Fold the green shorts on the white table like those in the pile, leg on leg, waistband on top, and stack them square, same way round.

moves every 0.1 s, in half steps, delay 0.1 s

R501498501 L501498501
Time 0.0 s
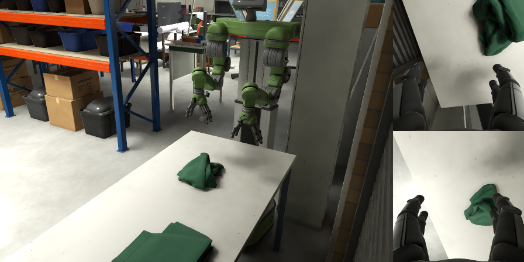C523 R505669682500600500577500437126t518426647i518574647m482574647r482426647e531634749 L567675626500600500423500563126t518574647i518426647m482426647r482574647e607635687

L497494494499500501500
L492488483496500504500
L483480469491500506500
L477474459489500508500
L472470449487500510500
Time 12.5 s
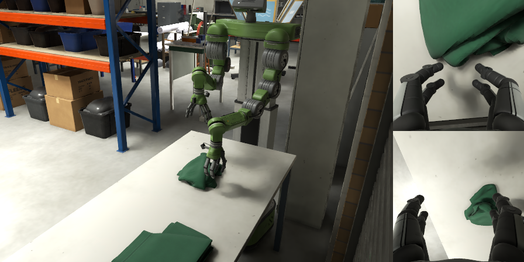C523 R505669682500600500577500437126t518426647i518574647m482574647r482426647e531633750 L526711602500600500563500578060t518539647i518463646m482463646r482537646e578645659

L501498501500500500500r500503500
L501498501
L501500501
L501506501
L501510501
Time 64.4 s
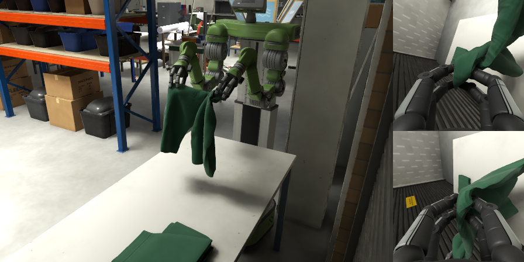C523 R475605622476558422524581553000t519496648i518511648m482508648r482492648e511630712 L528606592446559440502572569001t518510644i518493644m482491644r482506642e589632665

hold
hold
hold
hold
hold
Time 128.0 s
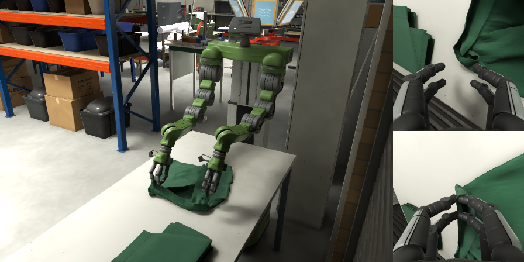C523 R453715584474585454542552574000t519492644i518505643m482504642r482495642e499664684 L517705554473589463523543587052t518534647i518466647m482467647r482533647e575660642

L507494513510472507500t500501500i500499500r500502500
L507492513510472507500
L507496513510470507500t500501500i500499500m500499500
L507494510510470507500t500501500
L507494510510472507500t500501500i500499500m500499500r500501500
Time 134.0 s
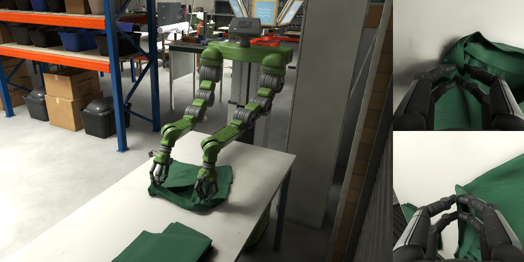C523 R453715584474585454542552574000t519492644i518505643m482504642r482495642e499664684 L513722562493598481407500537014t518516645i518486645m482486645r482513644e564649635

Lt500474487i500535479m500534479r500465479
Lt500476488i500532481m500531481r500469480
Li500530481m500529482r500472481
Lt500479488r500472482
Lt500478487i500531480m500529482r500471481
hold
Lr500470480
Lt500477487i500531479m500529481
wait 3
Li500532479
hold
hold
R503494506 L504496504499506499500
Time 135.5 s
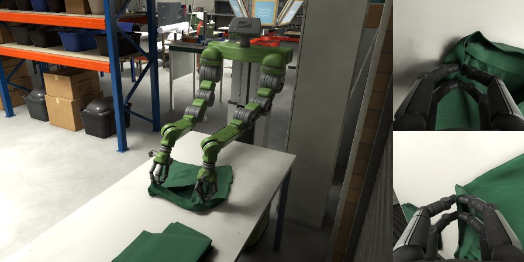C523 R453715584474585454542552574000t519492644i518505643m482504642r482495642e499664684 L513722562493598481407500537000t518509644i518494643m482495642r482505642e564649635

R503488509 L507492502496512499500
R503480511 L508488500494518497500
R504476513 L511486500493522498500
R504470516 L513482502492524497500
R505472517 L514482500492526497500
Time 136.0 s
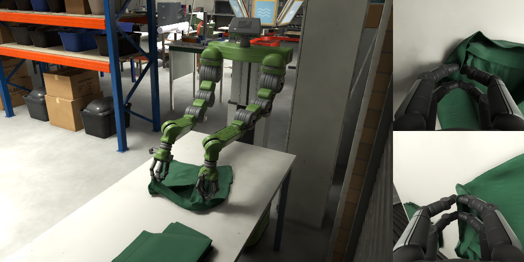C523 R453711586474585454542552574000t519492644i518505643m482504642r482495642e500665686 L515720562491597478413503550000t518509644i518494643m482495642r482505642e566651637

R504470516 L514480500492528497500
R504472516 L514480500492528497500
R504470516 L514480500490528496500
R507472516 L513478502490528496500
R507470516 L513478502492528497500
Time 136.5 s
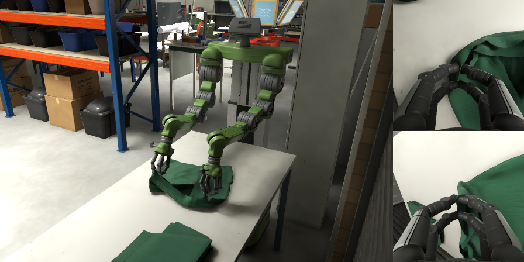C523 R454704590474585454542552574000t519492644i518505643m482504642r482495642e500665688 L518715561488596473429511569000t518509644i518494643m482495642r482505642e570656641

R508472517 L513478502492530497500
R507472518 L513478502492530497500
R508472517 L511476500490528496500
R507470516 L513474502492526494500
R507472516 L513474502490526493500
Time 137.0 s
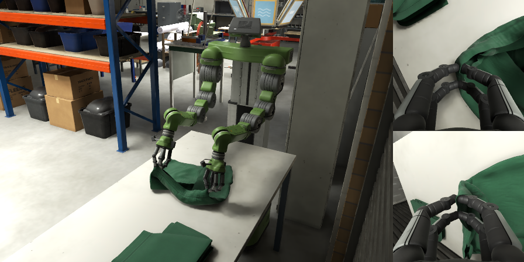C523 R456697594474585454542552574000t519492644i518505643m482504642r482495642e501666691 L520710561484594469449519584000t519509644i518494643m482495642r482505642e574660643

R507472518 L513474502489528494500
R507472518 L513474504490528493500
R508470517 L513472504492526494500
R508472517 L514472503490526496500
R508474517 L514472503489528494500
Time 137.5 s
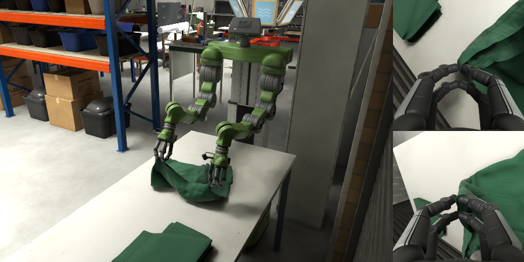C523 R458690598474585454542552574000t519492644i518505643m482504642r482495642e502665693 L523703561481592465472529592000t519509644i518494643m482495642r482505642e577661646

R507470516 L514470506490528493500
R507472516 L514466506490526493500
R505472517499498499500 L514466506490526493500
R505470517497498500500 L513464507490528496500
R507470516497498500500 L511464509490528496500
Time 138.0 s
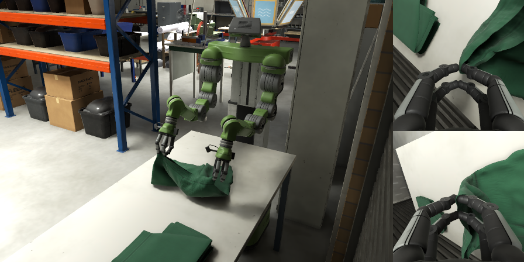C523 R459683602475585453542553574000t519492644i518505643m482504642r482495642e503664694 L527695562477589462498539592000t519509644i518494643m482495642r482505642e580663648

R507470516497498500500 L510462510489528494500
R507470516 L511460511490526493500
R507472516497498500500 L513456513489526494500
R507472516 L512452516489526494500
R505470517497498500500 L511446517486526494500
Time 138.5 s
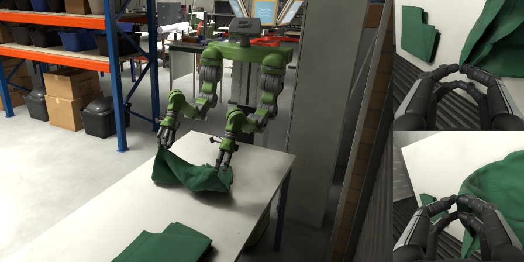C523 R461676605476584451540555573000t519492644i518505643m482504642r482495642e503663696 L529685564471587459522547585000t519509644i518494643m482495642r482505642e583663650

R505470517497498500500 L511444520486526494500
R507474516499498499500 L512444521487524496500
R504474513499498499500 L510446521489522494500
R503478511 L508456517490518496500
R503484509497500500500 L505466511493514498500
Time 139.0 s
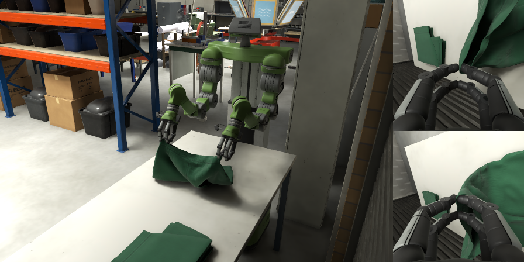C523 R462669608477583449540556573000t519492644i518505643m482504642r482495642e503662698 L532671569467583456542555572000t519509644i518494643m482495642r482505642e585661652

R503490506 L504482507
Lm500530480
hold
hold
hold
hold
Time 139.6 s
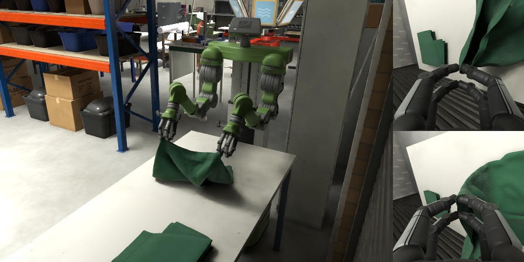C523 R463668609477582448540556572000t519492644i518505643m482504642r482495642e503662698 L532668570465582456545556569000t519509644i518494643m482495642r482505642e586660652

hold
Lr500469479
hold
R500494503 L500494503
R500484503 L500482503
R500472503e496480493 L500472503e492488489
Re497478497 L503478503e494488491
R501482501e497484497 L503482503e496488496
R503488503e499488499 L501488501e499488499
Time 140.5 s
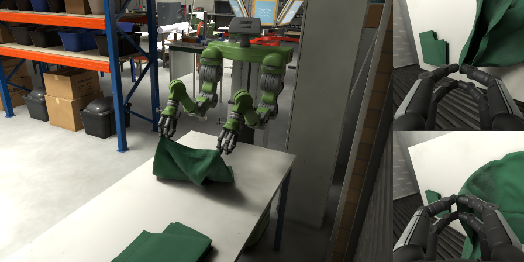C523 R462664609477582448540556572000t519492644i518505643m482504642r482495642e503659698 L532664570465582456545556569000t519509644i518494643m482495642r482504642e585658651

R503486503e499486499 L500486503e499486499
R501484501e499482499 L500484503e499484499
R500482503e497482497 L501482501e499482499
R500480503e497482497 L501482501e499482499
R500480503e499480499 L503480503e499480499
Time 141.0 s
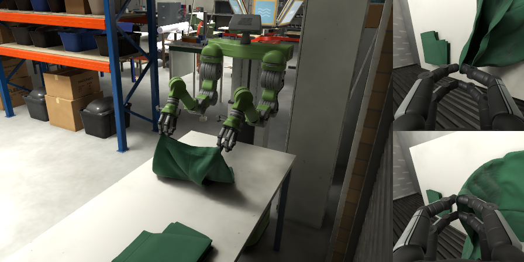C523 R463661609477582448540556572000t519492644i518505643m482504642r482495642e503655698 L532661570465582456545556569000t519509644i518494643m482495642r482504642e585655651

R501480501e499480499 L501478504e499480499
R501478504e499480499 L503478503e497480497
R501480504e497482497 L501482501e497482497
R500480503e497480497 L501480501e497482497
R501482501e497482497 L500482503e499482499
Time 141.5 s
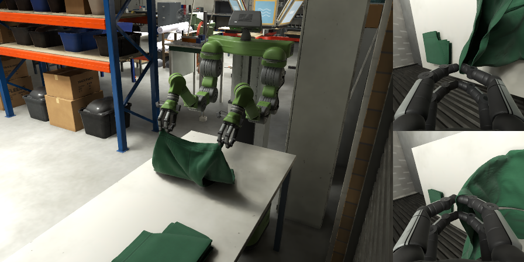C523 R463656609477582448540556572000t519492644i518505643m482504642r482495642e503650698 L532656570465583456545556569000t519509644i518494643m482495642r482504642e585650651

R501480501e497480497 L500480503e499480499
R501478504e499480499 L501478504e499480499
R501476504e499478499 L503476503e497478497
R500478503e497482494 L501478501e496482496
R501486501e497486497 L501486501e497486497
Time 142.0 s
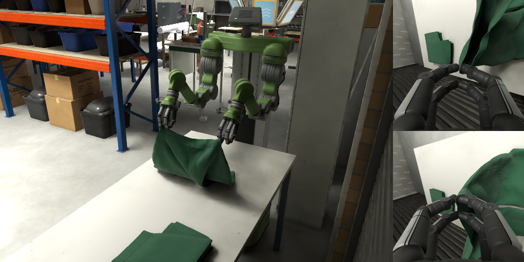C523 R463651609477582448540556572000t519492644i518505643m482504642r482495642e503645698 L532651570465582456545556569000t519509644i518494643m482495642r482504642e585645652

R501486501e499484499 L500486503e499486499
R501480501e499480499 L500480503e499480499
R501480504e497482497 L501480504e499482499
R501484504e499484499 L503484503e499484499
R501482504e497482497 L503482503e497484497
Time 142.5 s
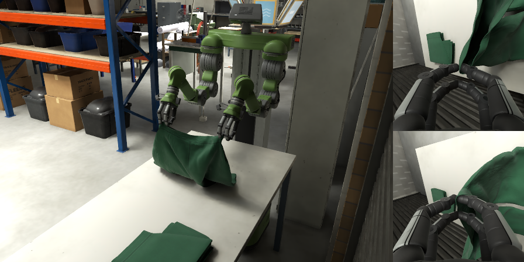C523 R463647609477582448540556572000t519492644i518505643m482504642r482495642e503641698 L532647570465582456545556569000t519509644i518494643m482495642r482504642e585641652

R501482501e497482497 L501482501e497484497
R500482503e497482497 L501482501e497482497
R500482503e497482497 L500482503e497482497
R500482503e497484497 L501482504e497484497
R503486503e499486496 L501484504e499486499
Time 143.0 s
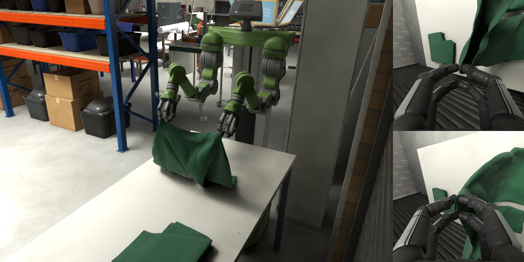C523 R463643609477583448540556572000t519492644i518505643m482504642r482495642e503637698 L532643569465583456545556569000t519509644i518494643m482495642r482504642e585637651

R503484503e497486497 L501484501e497484497
R501482504e497484497 L501484501e497484497
R500482503e497484497 L503484503e497486497
R500484503e497484497 L503484503e499486499
R501486501e497484497 L500484503e497486497
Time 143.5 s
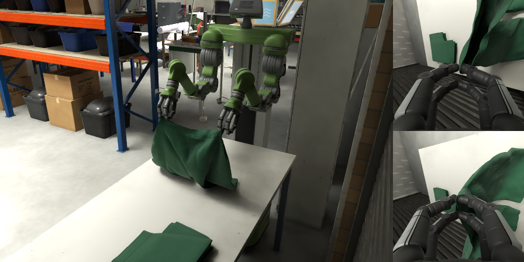C523 R463639609477582448540556572000t519492644i518505643m482504642r482495642e503633698 L532639570465583456545556569000t519509644i518494643m482495642r482504642e585633651

R503486503e497486497 L500484503e497486497
R501486504e497488497 L500486503e497486497
R500486503e497488497 L503486503e499486499
R500488503 L503490503
hold
